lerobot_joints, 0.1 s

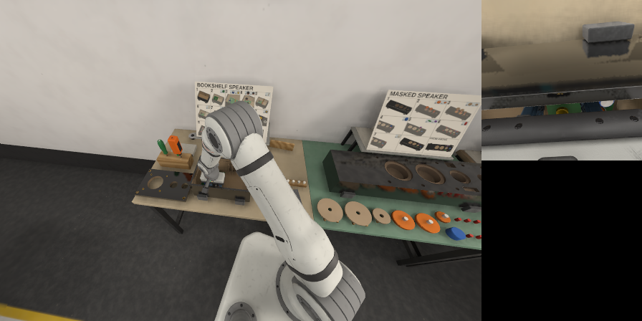R joints -59 49 105 -11 22 56, 352 454 46, 10 3 -99, -23 97 0, 42. Torso joints 541. Base. Head 21 51. Camera -5 177 806, 58 22 -78, 35 -94 0
{"j1.pos": -59.0, "j2.pos": 49.0, "j3.pos": 105.2, "j4.pos": -11.4, "j5.pos": 21.8, "j6.pos": 56.4, "grip.pos": 38, "t1.pos": 540.9, "forward.pos": 0.0, "left.pos": 0.0, "turn_left.pos": 0.0, "pan.pos": 20.5, "tilt.pos": 51.5}

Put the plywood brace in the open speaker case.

{"j1.pos": -58.8, "j2.pos": 46.3, "j3.pos": 105.9, "j4.pos": -10.4, "j5.pos": 23.7, "j6.pos": 54.7, "grip.pos": 26, "t1.pos": 541.0, "forward.pos": 0.0, "left.pos": 0.0, "turn_left.pos": 0.0, "pan.pos": 20.5, "tilt.pos": 51.5}
